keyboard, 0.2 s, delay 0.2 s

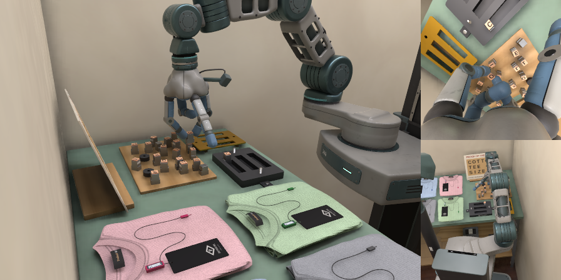R -46 270 727, 6 100 4, -89 7 -46, 12, tips 0 -15 158, 126 0 136, 0 16 158, 23 0 98. Base. Camera 353, 1 37 93, 100 -2 0

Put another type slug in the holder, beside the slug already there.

> d33 f4 s13 l1 x12
